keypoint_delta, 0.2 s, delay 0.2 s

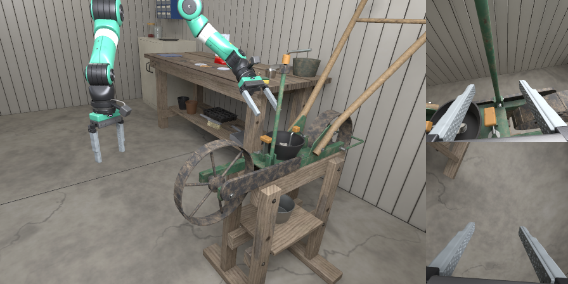R -309 392 737, 1 100 -3, -50 -2 -87, 80. L 192 263 838, 42 57 -71, -86 0 -51, 80. Base. Camera 1133, 2 42 91, 100 -4 0

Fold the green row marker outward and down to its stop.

R500550500 L500500500500499500500499500 B500500500
